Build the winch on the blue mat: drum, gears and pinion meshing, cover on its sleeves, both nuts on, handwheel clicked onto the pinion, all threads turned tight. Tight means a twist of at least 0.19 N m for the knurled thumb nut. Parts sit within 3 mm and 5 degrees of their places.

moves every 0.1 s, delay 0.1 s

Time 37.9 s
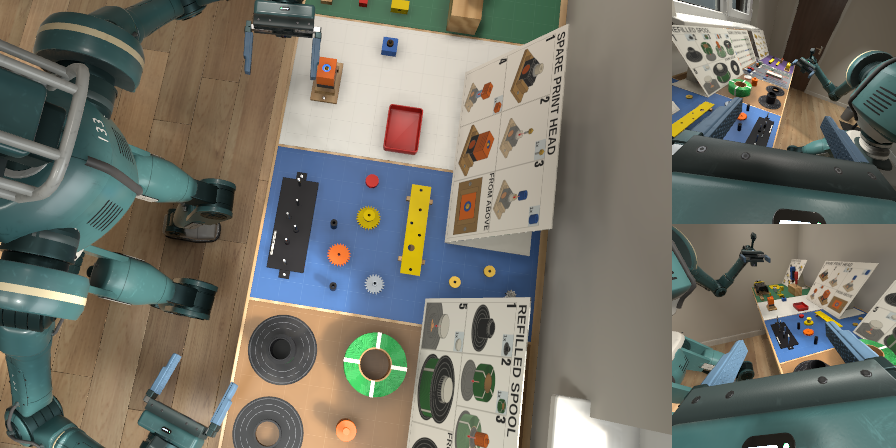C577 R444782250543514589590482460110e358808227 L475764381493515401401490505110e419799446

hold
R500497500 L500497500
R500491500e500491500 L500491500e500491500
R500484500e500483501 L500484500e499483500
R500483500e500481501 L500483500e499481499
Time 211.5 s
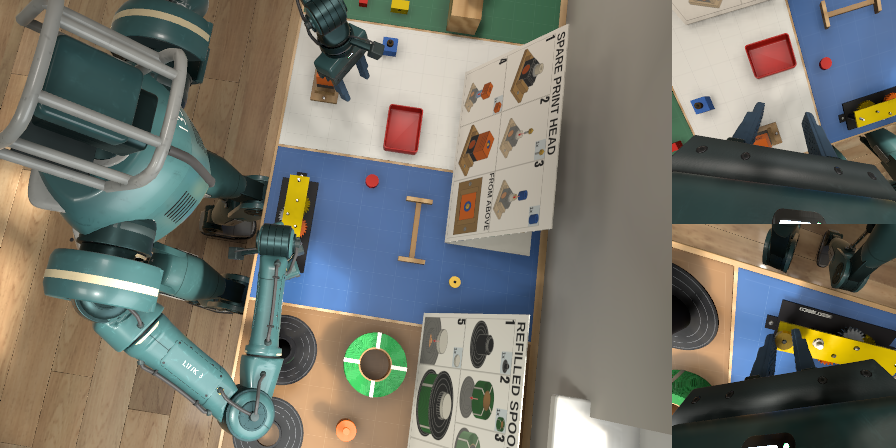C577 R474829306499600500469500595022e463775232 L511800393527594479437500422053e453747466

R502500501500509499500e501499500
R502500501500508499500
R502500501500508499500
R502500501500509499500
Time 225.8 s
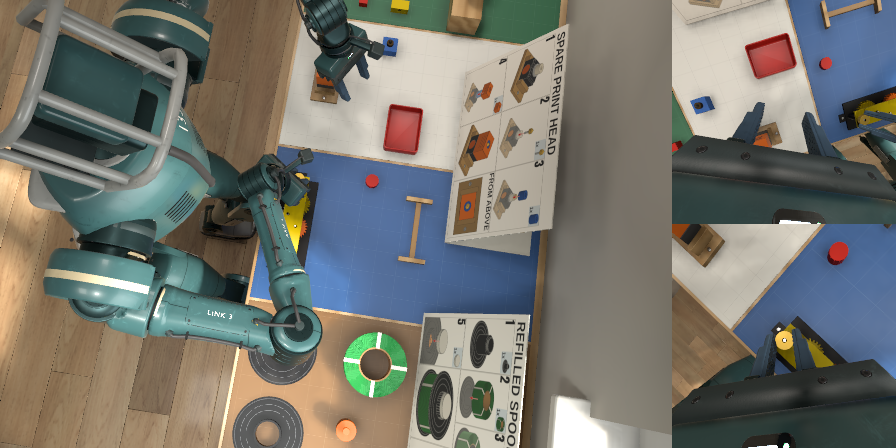C577 R482826352530590532572500431023e484760264 L512800393527594479437500422053e453747466

hold
hold
hold
R500500500498500502500
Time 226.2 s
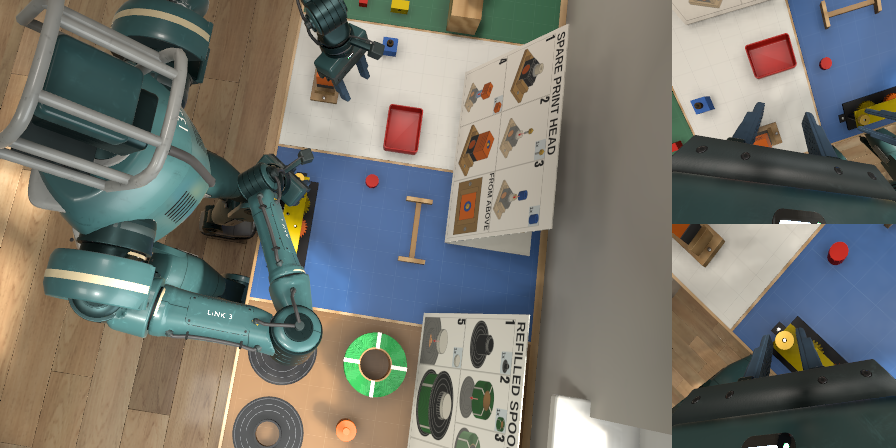C577 R482826352530590532572500431033e484760264 L512800393527594479437500422053e453747466

R500501500494500506500
R500502499490500509500
R499502499489500510500
R499502500489500511500
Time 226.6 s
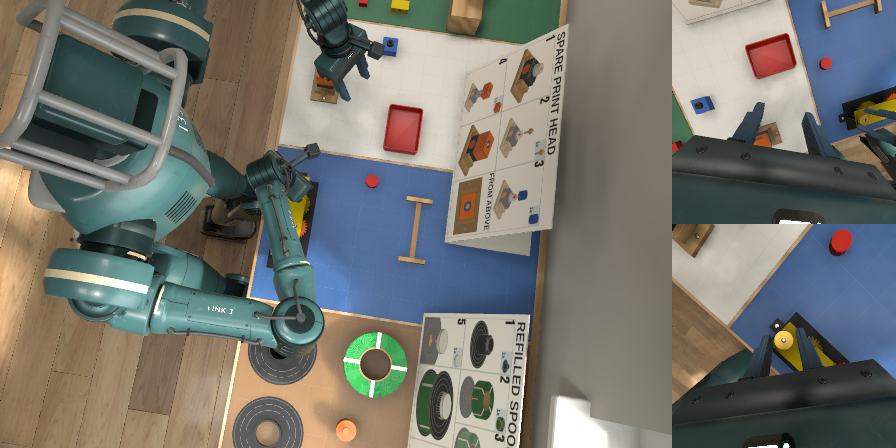C577 R482827352521595522572500431033e485758267 L512800393527594479437500422053e453747466

R499502500489500511500
R499501500489500510500
R499501499489500510500
R499501499490493508500
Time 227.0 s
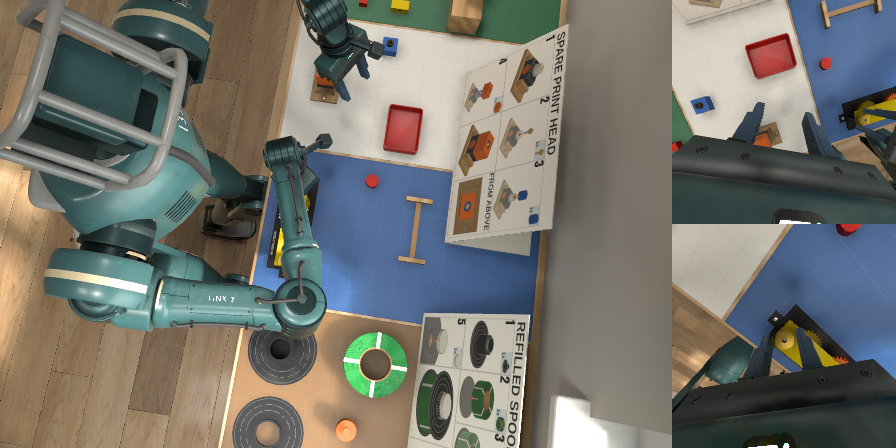C577 R481827352506600506572500431033e486756274 L512800393527594479437500422053e453747466

R500501500494477504500
R500500500498464501500
R500500500500459500500
R500500500501466500500
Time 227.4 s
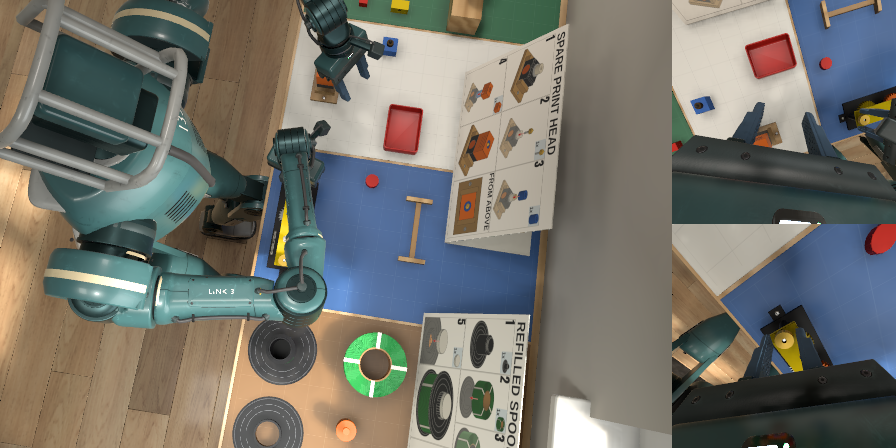C577 R481827351500600499593500462033e487755279 L512800393527594479437500422053e453747466

R500500500500482500500
R500500500500495500500
hold
R500500500500501500482
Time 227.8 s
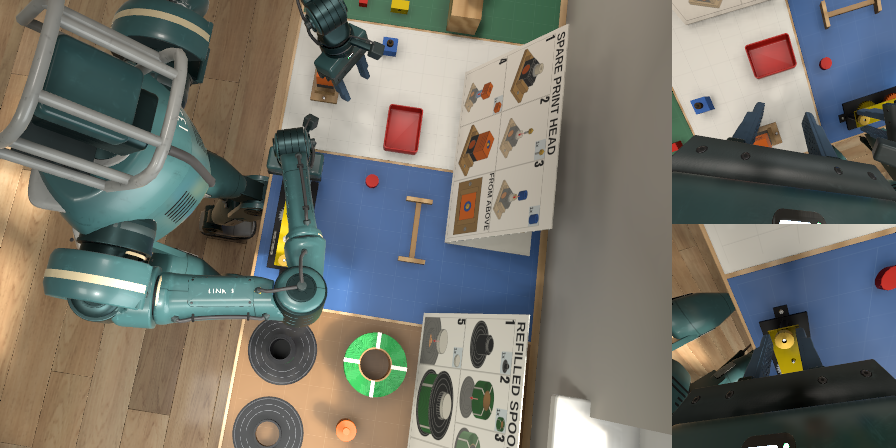C577 R481827351500600500599500485033e487754279 L512800393527594479437500422053e453747466

hold
R500500500500500500500
hold
hold
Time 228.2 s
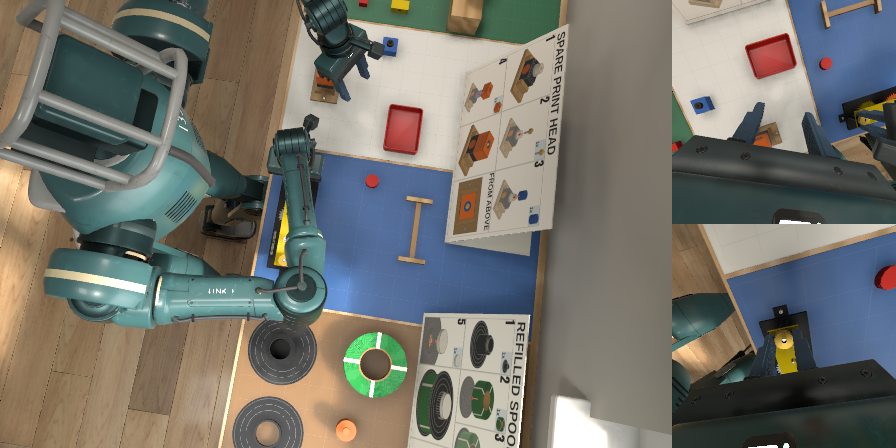C577 R481827351500600500599500485024e487754279 L512800393527594479437500422053e453747466

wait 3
R500500500500523500500
R500500500500546500500
R500500500500556500500e499506498
R500500500500556500500
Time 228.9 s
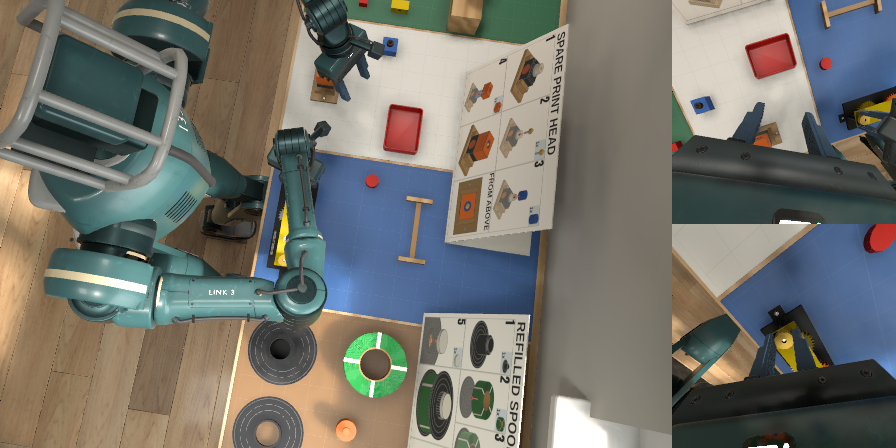C577 R481827351500600500583500445024e486756279 L512800393527594479437500422053e453747466

R500500500500556500500
R499500500501556500500
R499500500500557500500e499507498
R499500500500557500500
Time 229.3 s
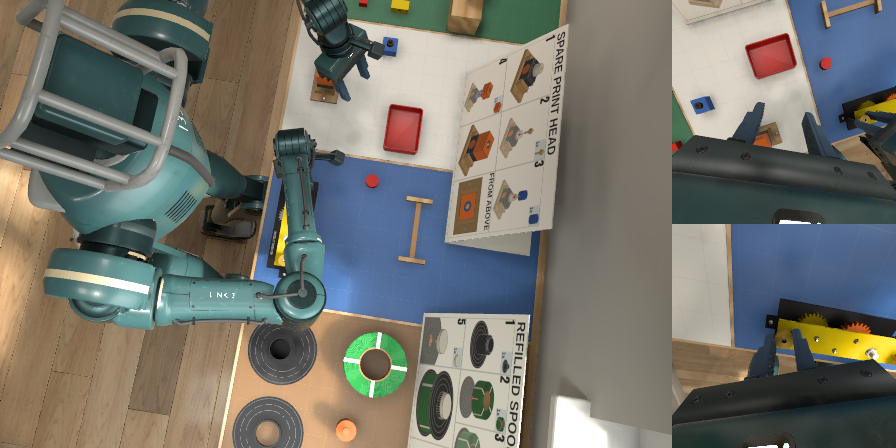C577 R481827351500600500515500401024e486759278 L512801393527594479437500422053e453746466

R499500501500556500500
R499501501500556500500
R499501501501556500500
R499501501501557500500
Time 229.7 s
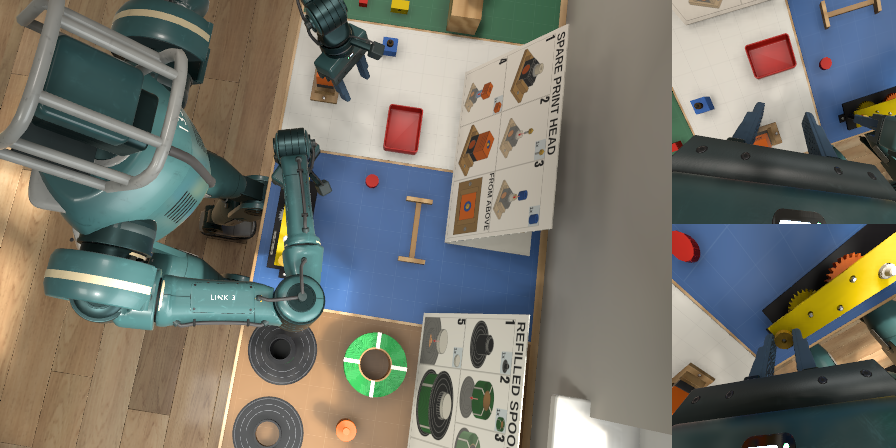C577 R481828351500600500437500422024e485763277 L512800393527594479437500423053e453747466

R499501501500557500500e497510499
R499501501500556500500
R499501501501556500500
R500501501501556500500
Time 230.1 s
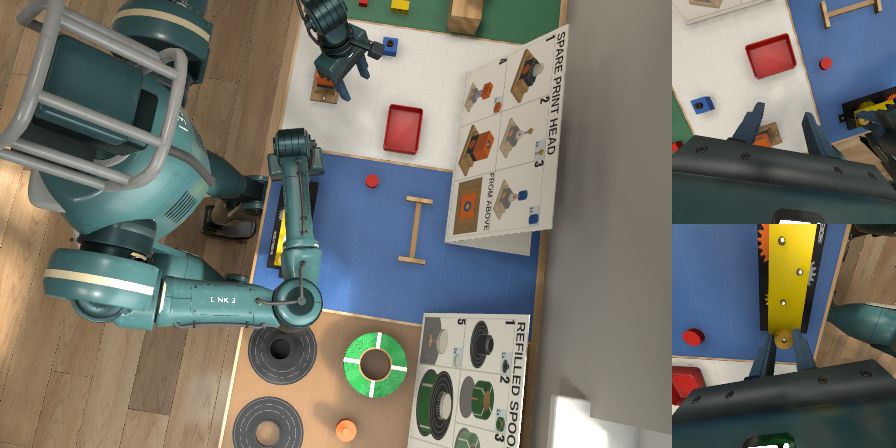C577 R481828351500600499400500495024e484767277 L512800393527594479437500422053e453747466

R500501501500556500500
R500501501500554500500
R500501501500541500500
R500501501500527500500e498505500
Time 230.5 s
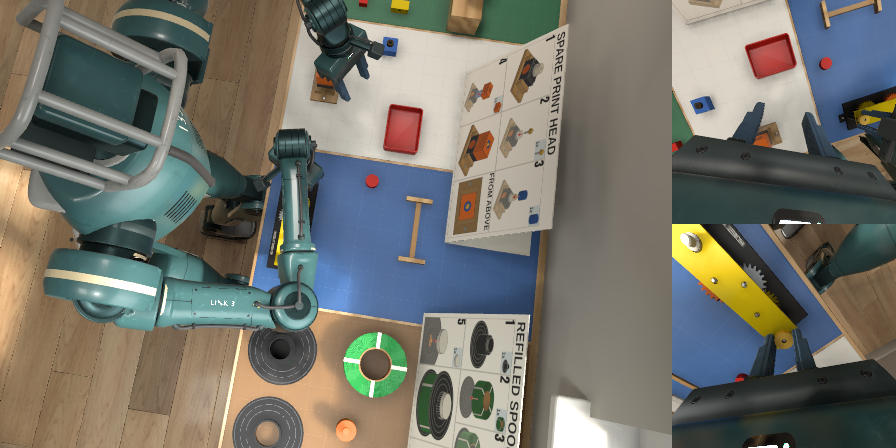C577 R481828351500600500426500567024e481774276 L512800393527594479437500422053e453747466

R500501501500520499500
R500501501500519499500
R500501501500519500500
R500501501500521500500
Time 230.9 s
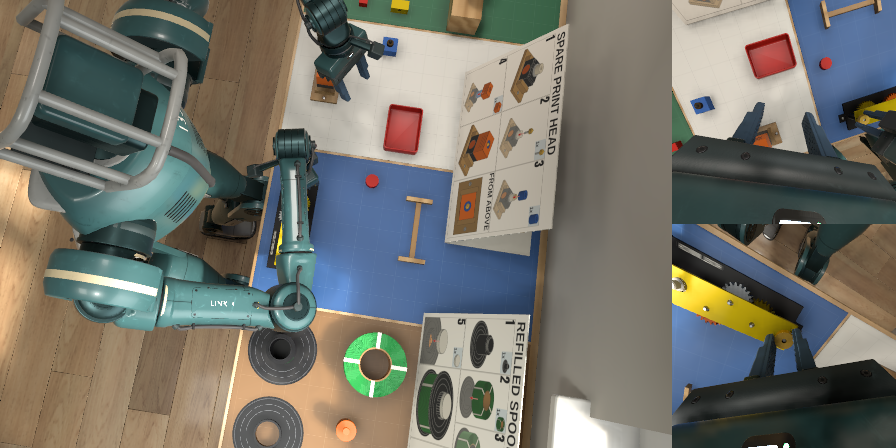C577 R481828351500600500451500587024e480776277 L512800393527594479437500422053e453747466

R500501501500533500500
R500501501500545500500
R500501501500539500500
R500501500500527500500e497506500
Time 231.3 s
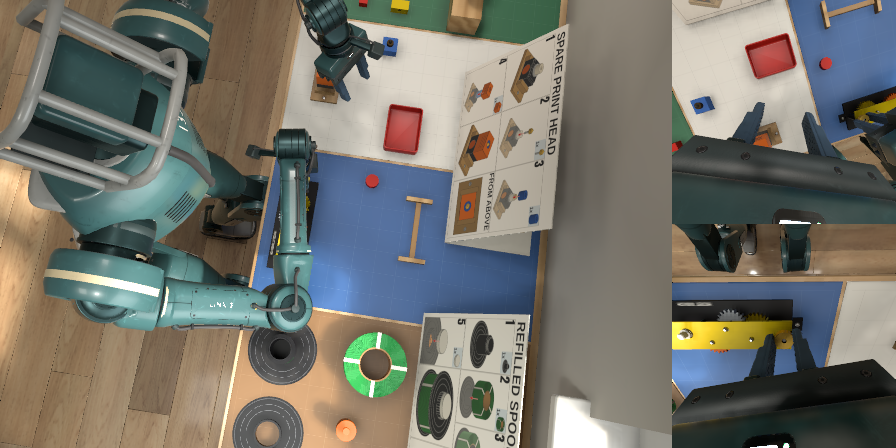C577 R481828351500600500500500600024e478780277 L512800393527594479437500422053e453747466

R500501500500520500500
R500501500500519500500
R500501500500519499500
R500501500500521500500
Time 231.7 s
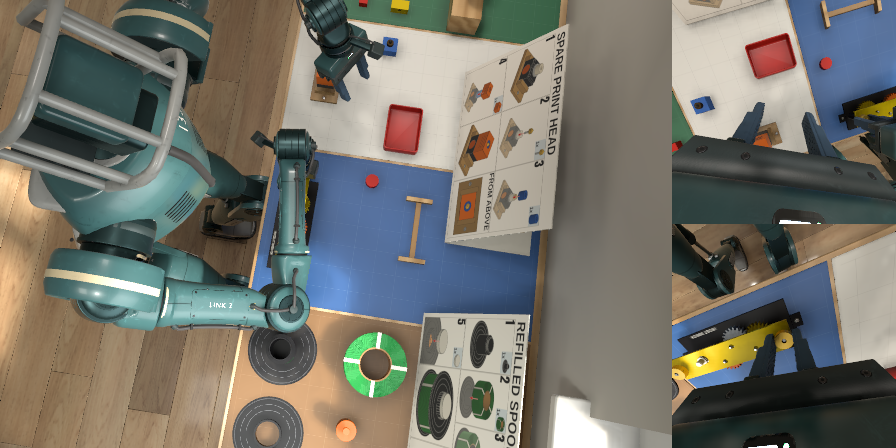C577 R481828351500600500531500595024e477783277 L512800393527594479437500422053e453747466

R500501500500533500500e498503500
R500501500500544500500e499501500
R500501500500532500500
hold
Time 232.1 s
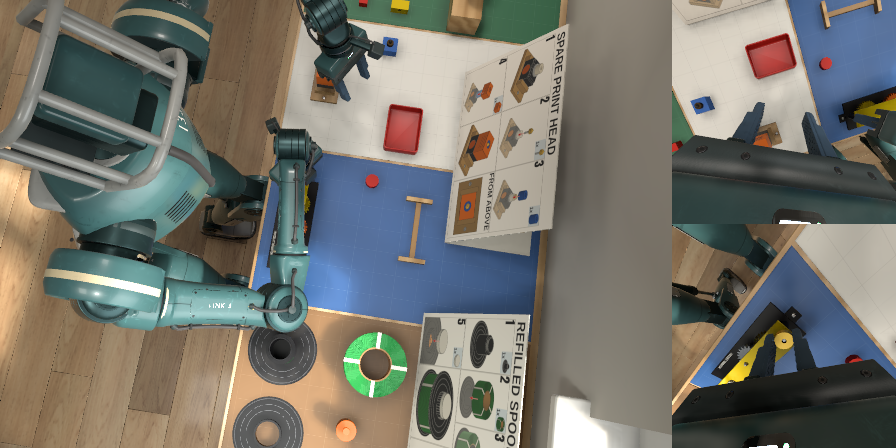C577 R481828351500600500573500568024e476784278 L512800393527594479437500422053e453747466

hold
R500501500500500500500
R500501500500500500510
R500501500500500500509
hold
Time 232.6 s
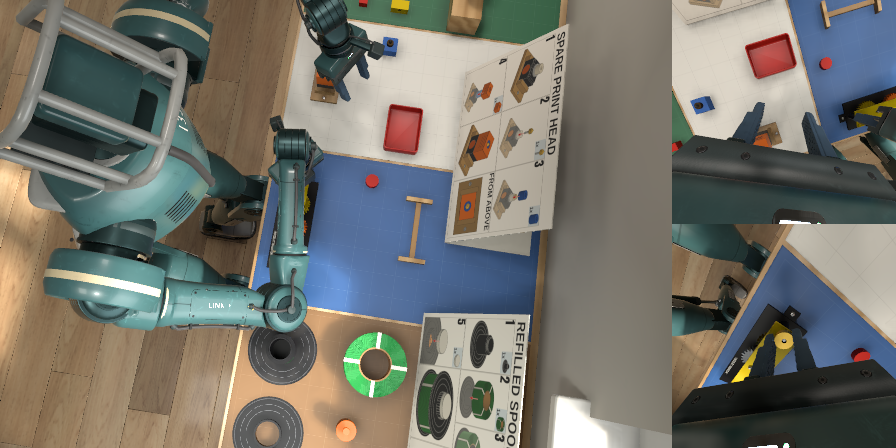C577 R481828351500600500576500565024e476785278 L512800393527594479437500422053e453747466

hold
R500500500500496500500
R500500500500478500500
R500500500500459500500
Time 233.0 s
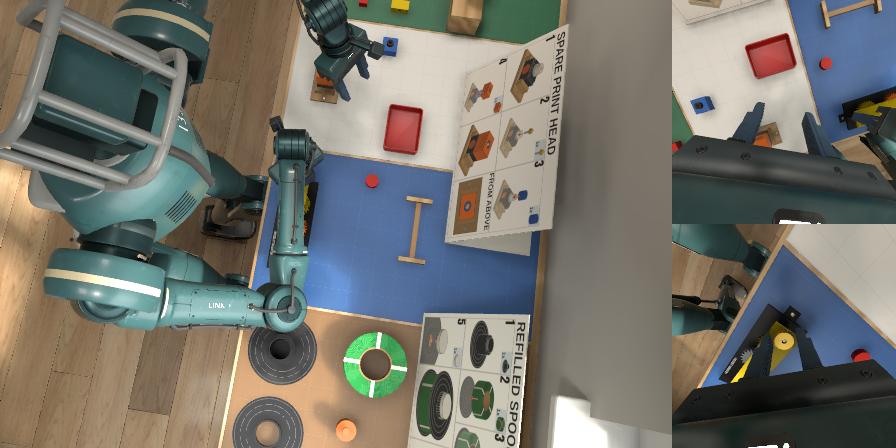C577 R481828351500600500575500567033e476785278 L512800393527594479437500422053e453747466

R500500500500449500500e510482497
R500499500500447500500
R501499500500448500500
R500500500500448500500
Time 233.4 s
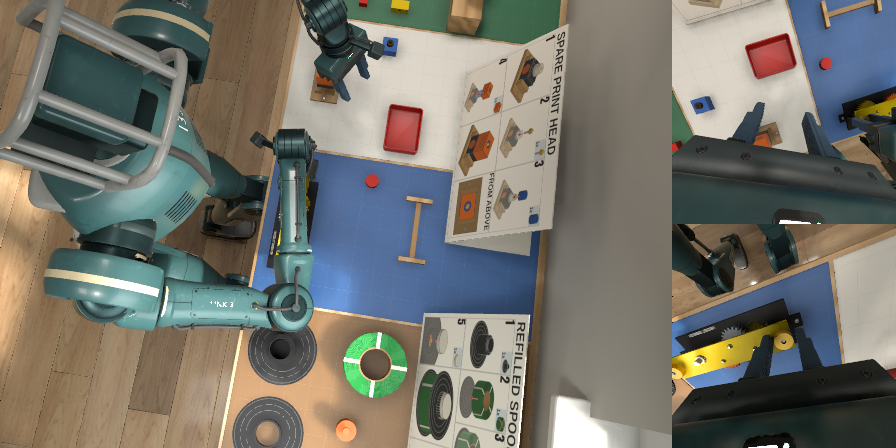C577 R481828351500600500516500599033e479779277 L512801393527594479437500422053e453747466

R500500500500447500500
R500500500500447500500
R500500500500447501500
R500500500500448501500e506484500
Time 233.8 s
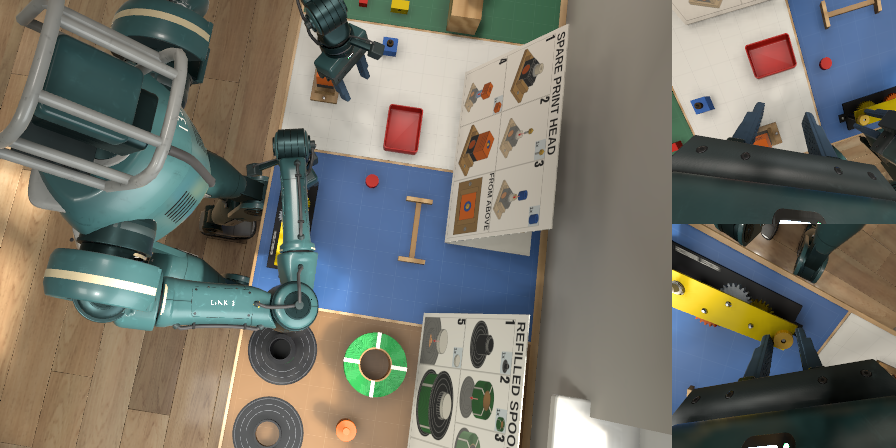C577 R481828351500600500442500581033e482773276 L512800393527594479437500422053e453747466

R500500500500448500500
R500499500500447500500
R500499500500447500500
R500500500500447500500
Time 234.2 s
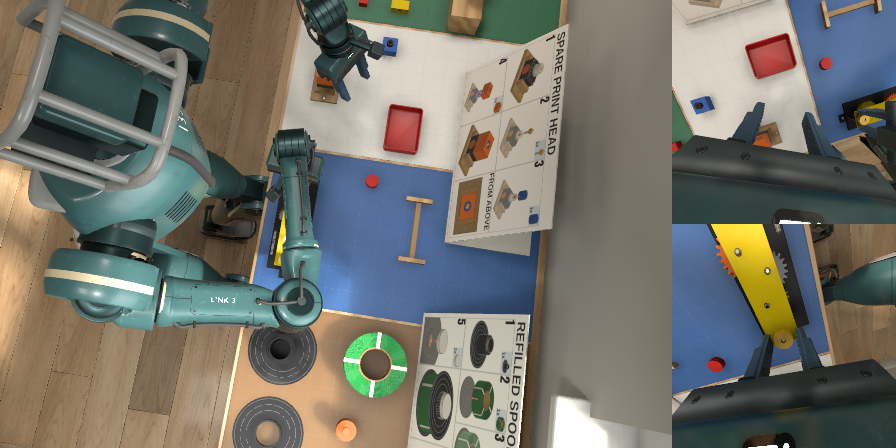C577 R481828351500600500401500517033e484767277 L512800393527594479437500422053e453747466

R500500500500448500500
R500500500500448500500
R500500500500447500500
R500500500500447500500e503487502
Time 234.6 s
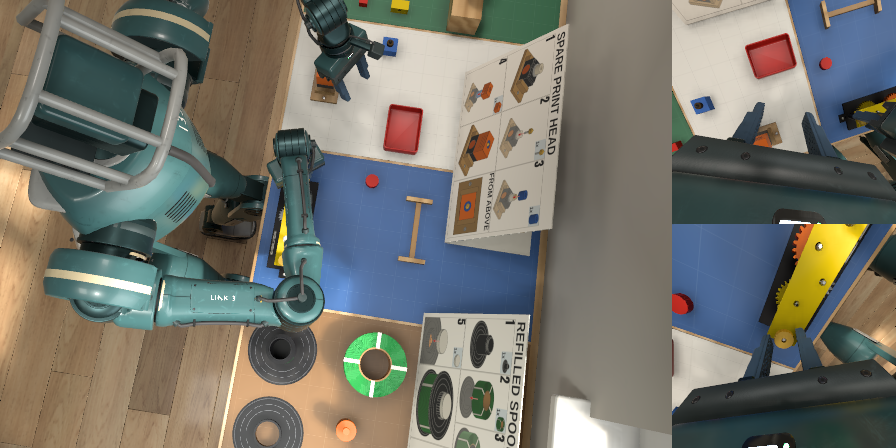C577 R481828351500600500418500443033e485763277 L512800393527594479437500422053e453747466

R500500501500447500500
R500500500500447500500
R500500500500448500500
R501500500500448500500
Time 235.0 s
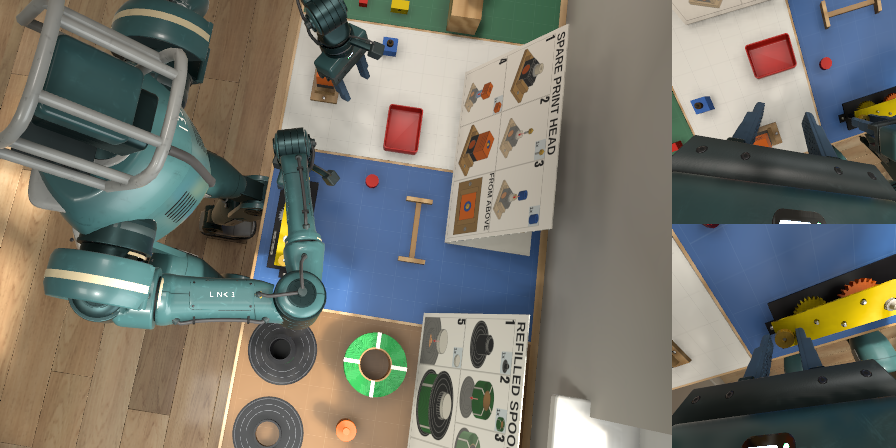C577 R481828352500600500483500402033e486759278 L512800393527594479437500422053e453747466

R501500500500447500500
R500500500500447500500
R499500500500448500500e501492502
R500500500500451500500
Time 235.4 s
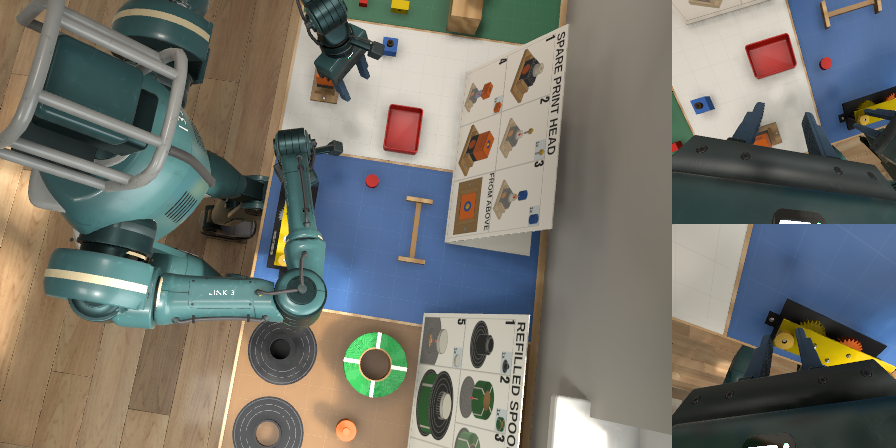C577 R481828351500600500557500418033e486756279 L512800393527594479437500422053e453747466

R500500500500469500500
R500500500500488500500
hold
R500500500500500500482
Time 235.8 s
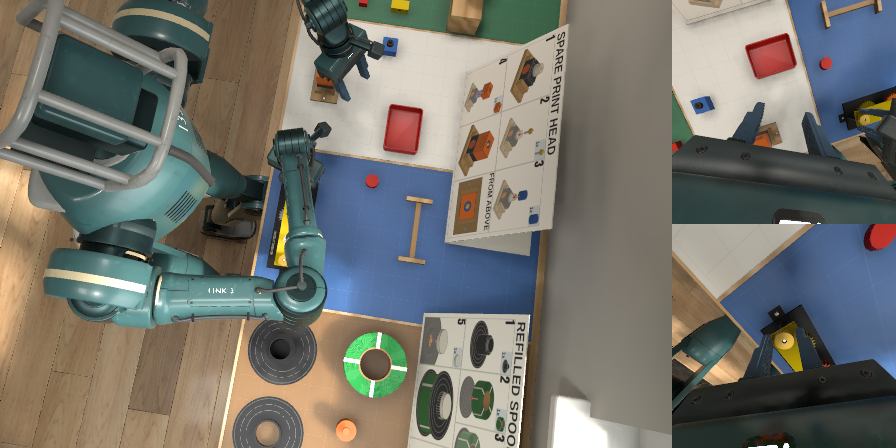C577 R481828351500600500588500453033e487754279 L512801393527594479437500422053e453746466

hold
hold
hold
hold
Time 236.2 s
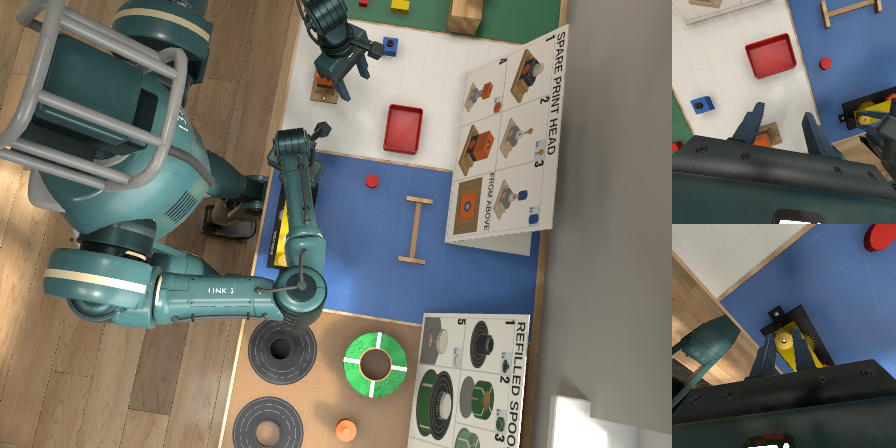C577 R481828351500600500588500453023e487754279 L512800393527594479437500422053e453746466

R500500500500500500492
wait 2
R500500500500523500500
R500500500500547500500
R500500500500556500500e499506499
R500500500500556500500
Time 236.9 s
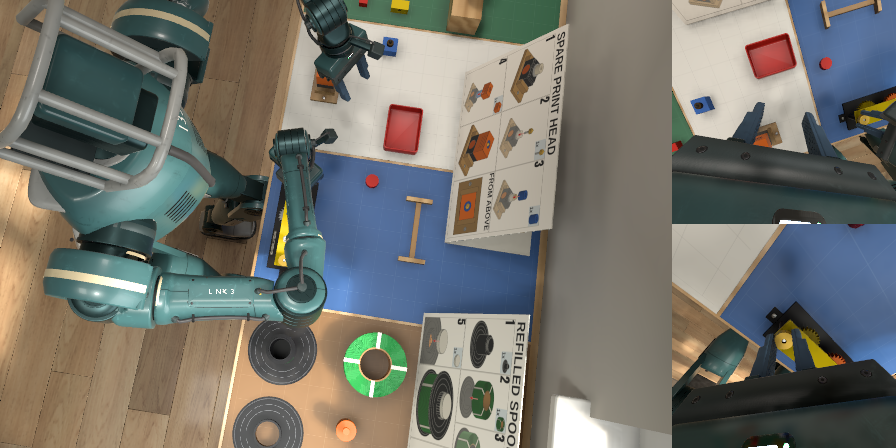C577 R481828351500600500568500427022e486755279 L512800393527594479437500422053e453746466

R499500500500556500500
R499500500500556500500
R499500501500556500500e499506498
R499500501500556500500
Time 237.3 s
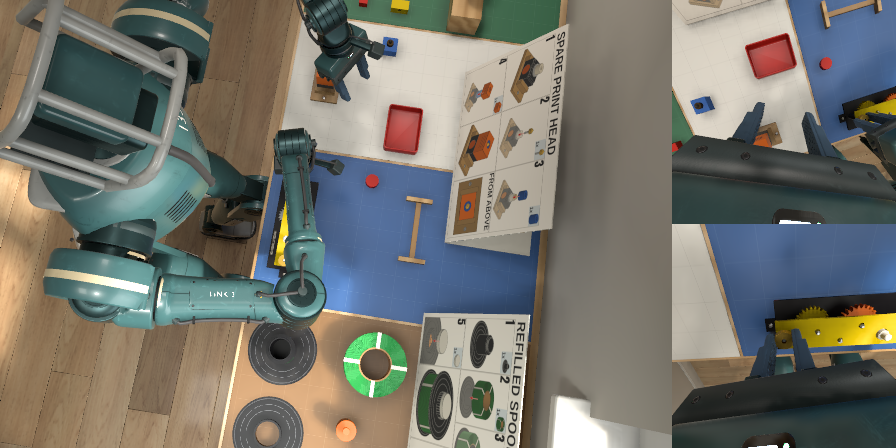C577 R481828351500600500492500400022e486759278 L512801393527594479437500422053e453746466

R499500501500556500500
R499500501501556500500
R499500501500556500500
R499500501500556500500
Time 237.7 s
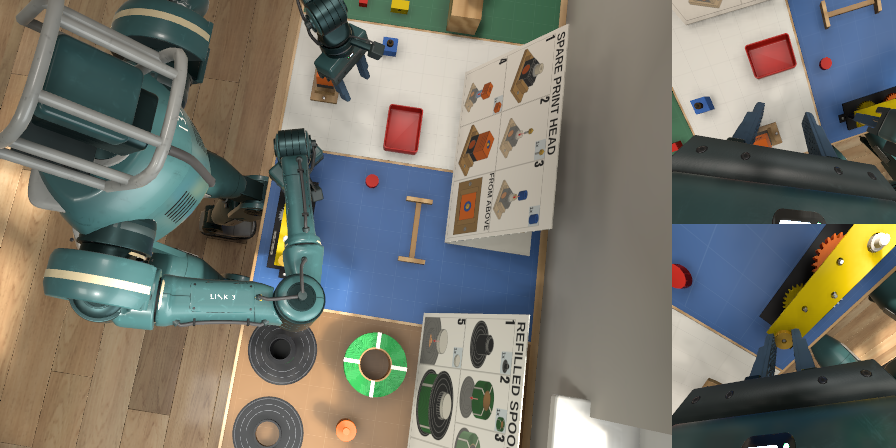C577 R481828351500600500421500439022e485763277 L512800393527594479437500422053e453746466

R500500501500556500500e498509499
R500500501500556500500
R500500501500556499500
R500500501500556499500
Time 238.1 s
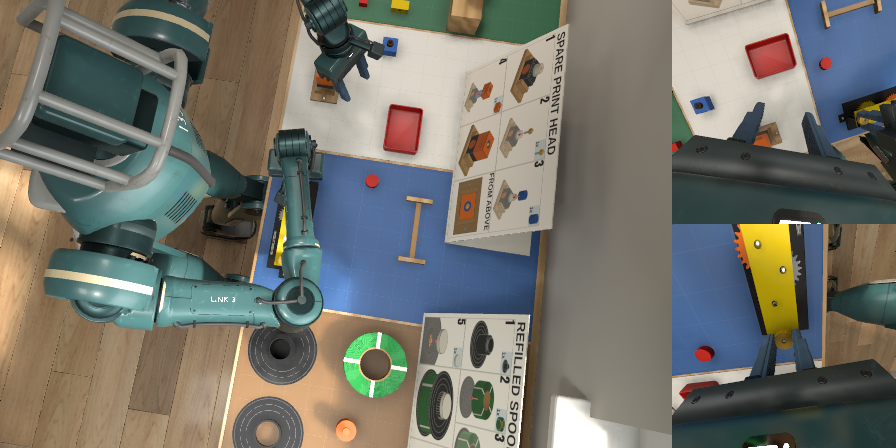C577 R481828351500600499402500517022e484767277 L511801393527594479437500422053e453747466

R500500501501556500500
R500500501501554500500
R500500501500541500500e497507500
R500500501500527500500
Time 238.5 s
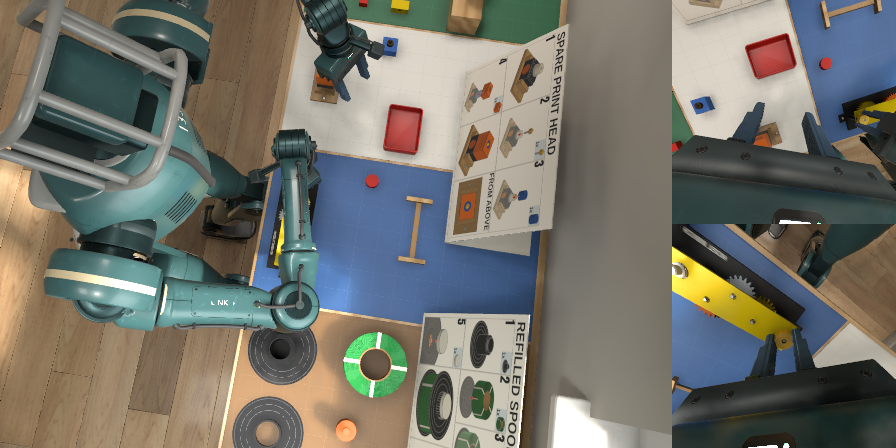C577 R481828351500600500445500584022e482773276 L512800393527594479437500422053e453747466

R500500501500520499500
R500500501500519500500
R500500501500518500500
R500500500500521500500
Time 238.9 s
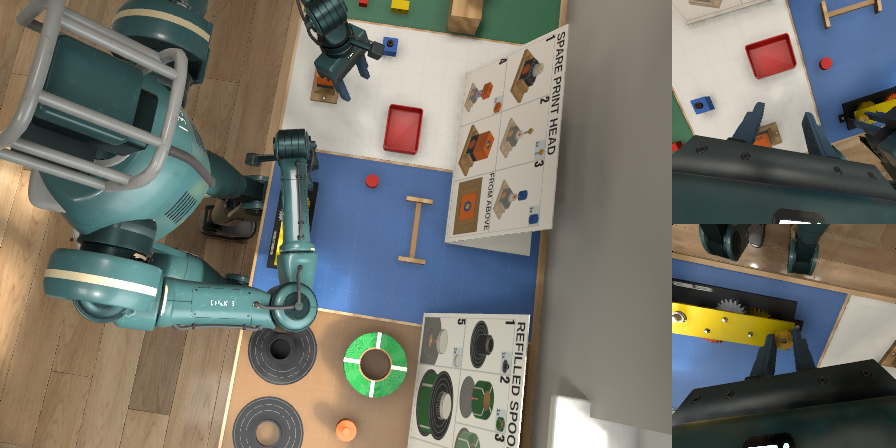C577 R481828351500600500478500598022e481775277 L512800393527594479437500422053e453747466

R500500500500534500500
R500501500500548500500
R500501500500554500500
R500501500500553500500e492514502
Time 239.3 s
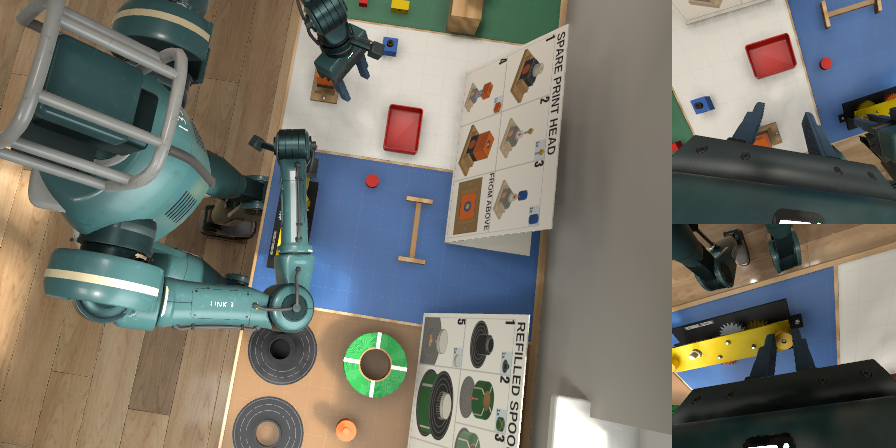C577 R481828351500600500527500596022e479780277 L512800393527594479437500422053e453747466

R500501500500541500500
R500501500500527500500
R500501500500520500500
R500501500500518500500
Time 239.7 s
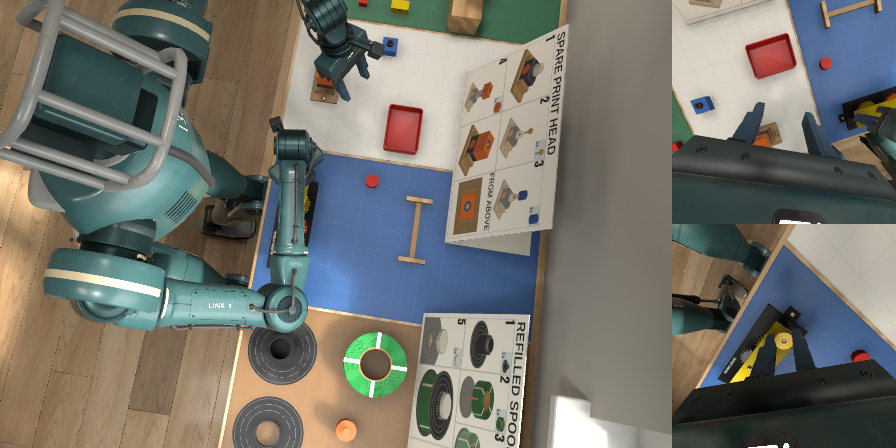C577 R481828351500600500577500563022e476785277 L512800393527594479437500422053e453746466

R500501500500518500500
R500501500500517500500
R499501500500511500500
hold
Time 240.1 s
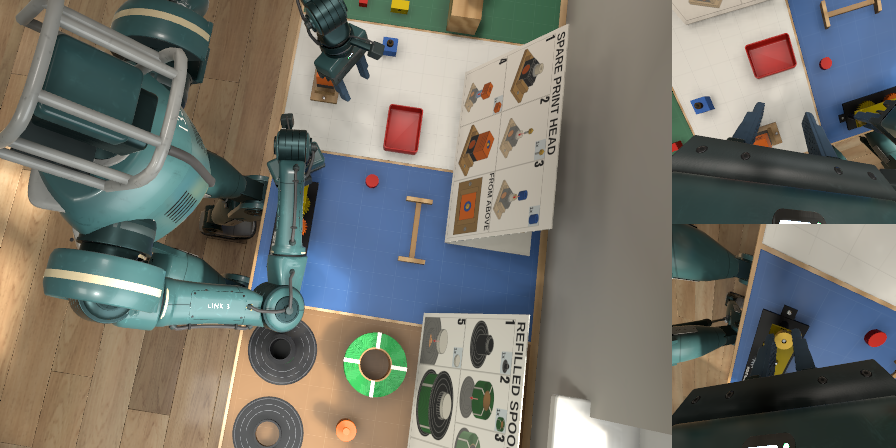C577 R481828351500600500591500540022e474788278 L512800393527594479437500422053e453746466

hold
R499501500500499500511
hold
R500500500
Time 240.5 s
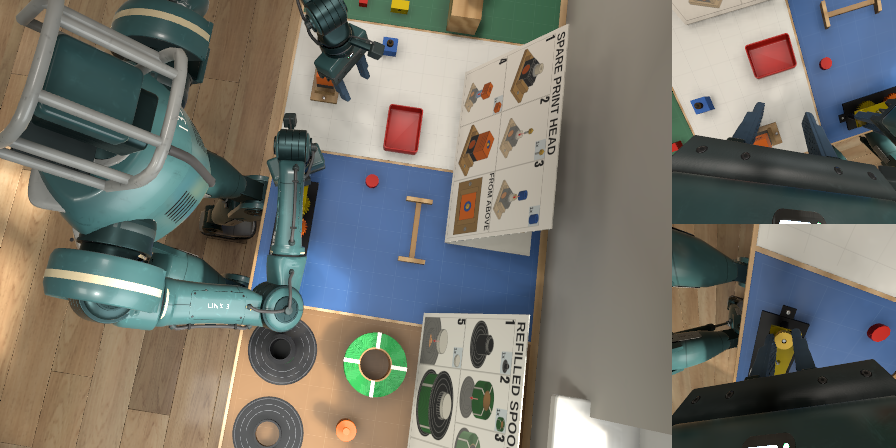C577 R481828351500600500593500537027e474788278 L512801393527594479437500422053e453746466

hold
R501500500500496500500
R500500500500477500500
R500500500500456500500e511483497
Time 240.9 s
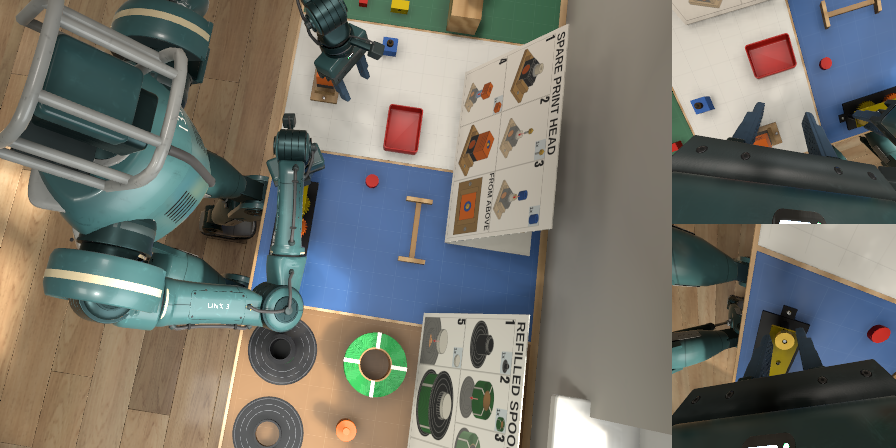C577 R481828351500600500592500539033e474788278 L512800393527594479437500422053e453746466

R500500500500446500500
R501500500500444500500
R500500500500444500500
R500499500500444500500
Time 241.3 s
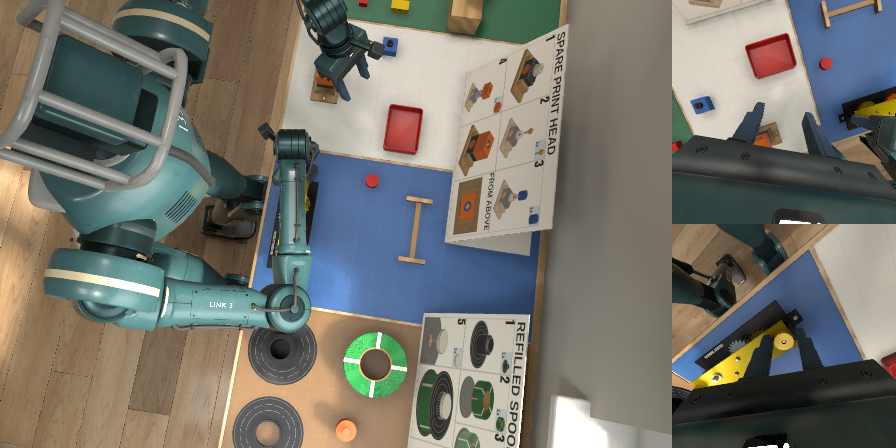C577 R481828351500600500543500591033e478781277 L512800393527594479437500422053e453747466

R500499500500444500500e508482499
R500500500500444500500
R500500500500444500500
R500500500500444501500
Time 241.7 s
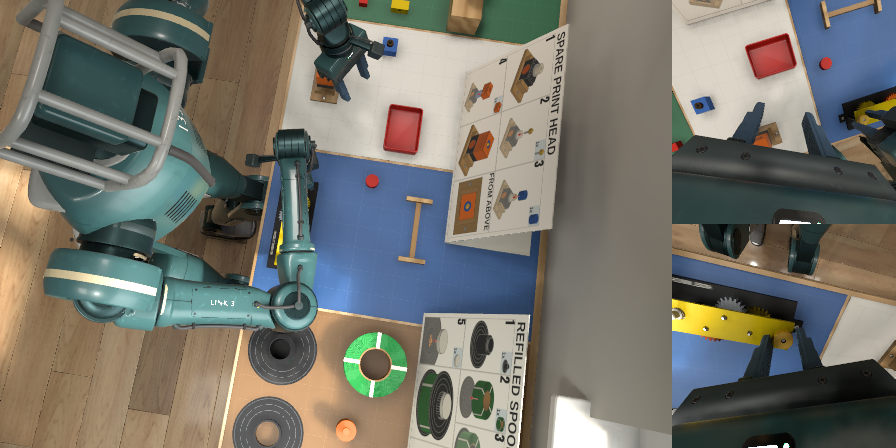C577 R481828351500600500462500592033e481774276 L512800393527594479437500422053e453746466

R500500500500444501500
R500500500500444500500
R500500500500443500500e505485501
R500499500500443500500
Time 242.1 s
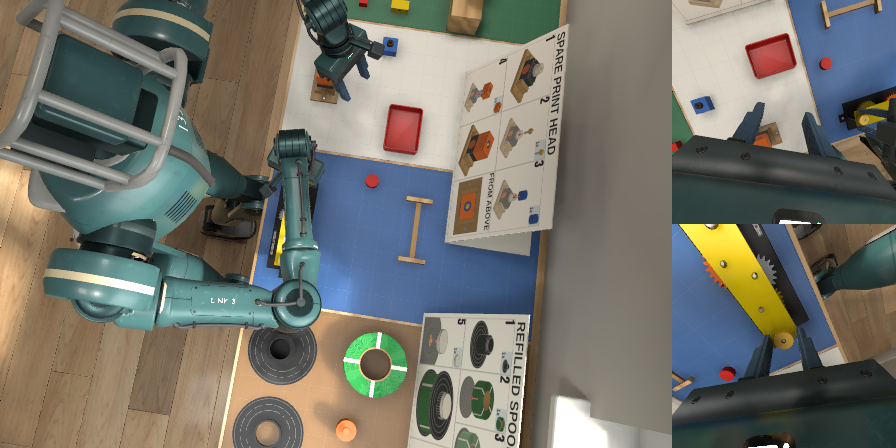C577 R481828351500600500406500534033e483769277 L512800393527594479437500422053e453746466

R500500500500444500500
R500500501500444500500
R500500500500444500500
R500500500500444500500
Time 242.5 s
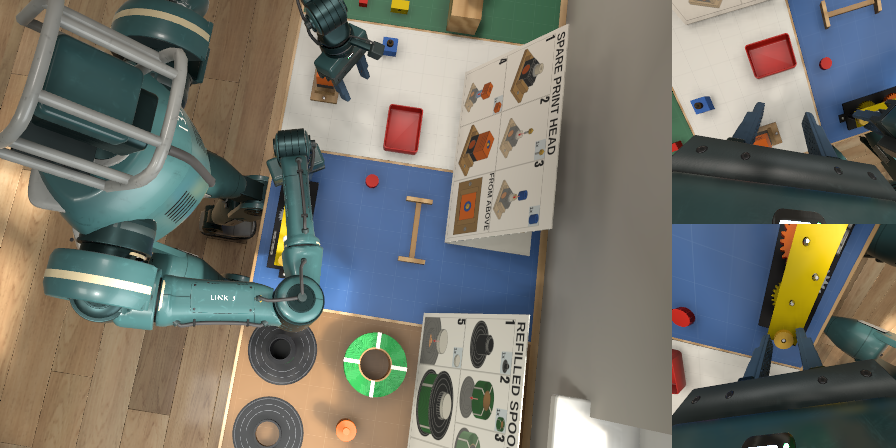C577 R481828351500600500412500453033e485763277 L512800393527594479437500422053e453747466

R500500500500444500500e503487502
R500500500500444500500
R500499500500444500500
R500500500500443500500
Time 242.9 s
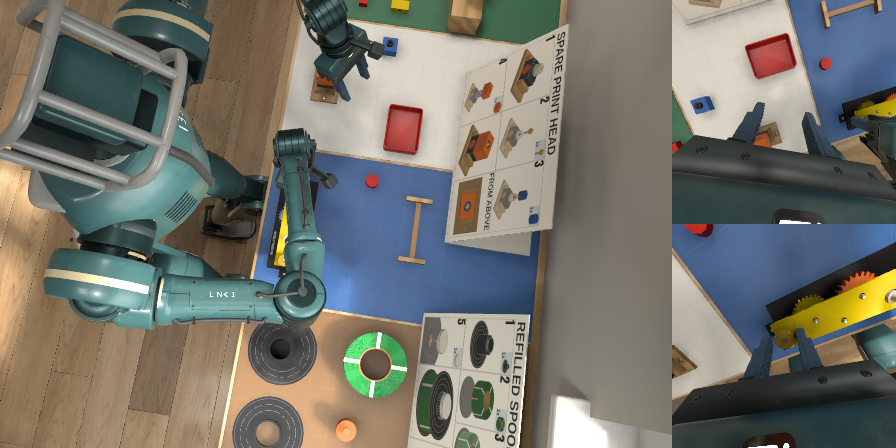C577 R481828351500600500475500403033e486759278 L512801393527594479437500422053e453747466

R501500500500444500500
R500500500500444500500
R500500500500444500500
R500500500500447500500e501492502
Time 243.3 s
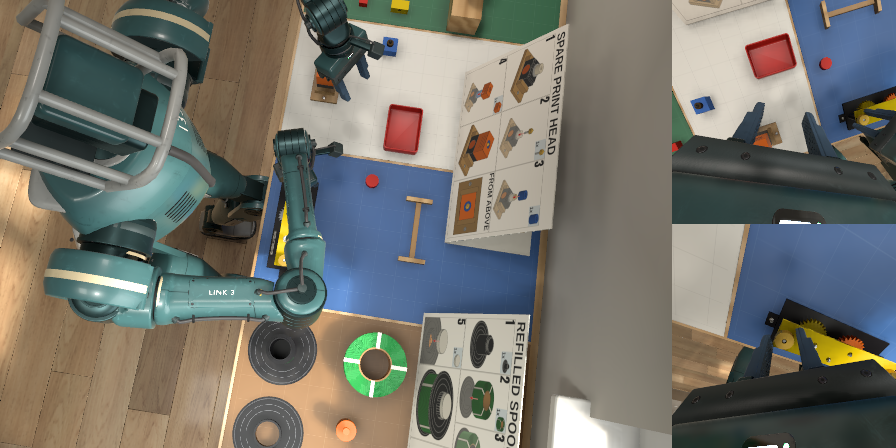C577 R481828351500600500555500416033e486756279 L512800393527594479437500422053e453747466

R500500500500467500500
R500500500500488500500
R500500500
R500500500500500500481
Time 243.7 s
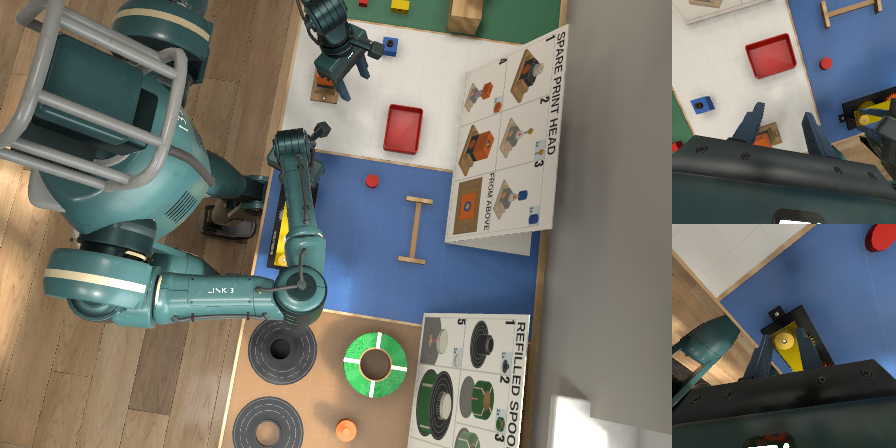C577 R481828351500600500589500454033e487754279 L512800393527594479437500422053e453747466

hold
hold
hold
hold
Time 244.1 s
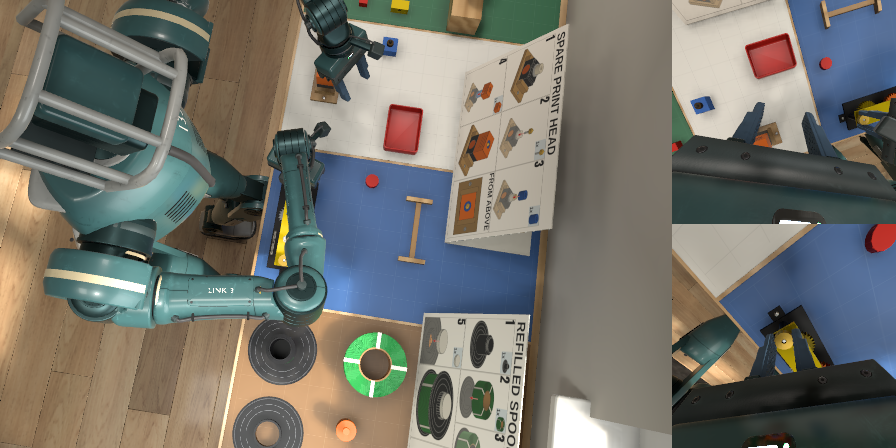C577 R481828351500600500589500454023e487754279 L512800393527594479437500422053e453747466

hold
R500500500500523500500
R500500500500546500500
R500500500500556500500e499506499
R500500500500556500500
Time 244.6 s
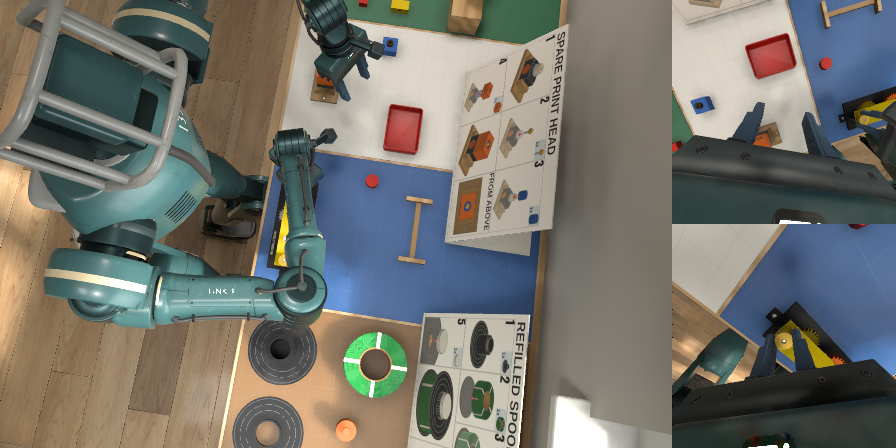C577 R481828351500600500569500428022e487755279 L512801393527594479437500422053e453747466

R499500500500556500500
R499500501500556500500
R499500501500556500500e499507498
R499500501501556500500
